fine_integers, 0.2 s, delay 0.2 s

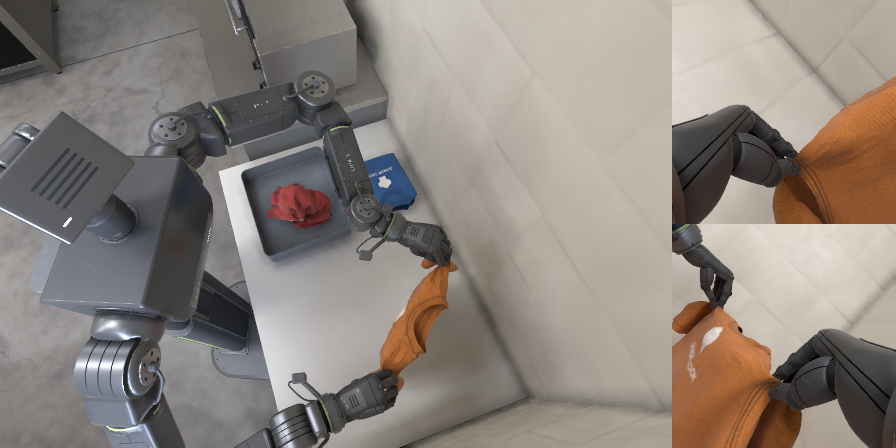R 506 -202 429, 59 29 -76, 67 34 66, 0, tips 13 32 105, 18 44 106, 3 44 107, -11 40 103, -23 40 92. L 623 38 426, 61 -22 -76, -72 26 -65, 0, tips 14 -31 104, 19 -43 106, 3 -43 106, -11 -38 103, -23 -40 92. Base. Camera 448 -218 1208, -7 39 -92, 100 5 -5
50600,-20189,42876,13857,22480,8385,0,1262,3156,10469,1819,4436,10618,346,4371,10686,-1129,3999,10303,-2281,3978,9189,62297,3766,42560,-15111,21471,-7946,0,1425,-3094,10446,1864,-4342,10594,295,-4255,10620,-1050,-3826,10263,-2313,-4017,9196,0,0,0

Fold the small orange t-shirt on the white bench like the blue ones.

47585,-22460,43415,14279,21473,8732,0,2141,7862,6829,1414,1323,8686,454,2678,9595,-1046,3886,10209,-2268,4053,9187,65558,-2772,43136,-13381,22344,-8954,0,2088,-7736,6867,1292,-1287,8642,495,-2668,9643,-1048,-3814,10259,-2309,-4013,9196,-24,2,2
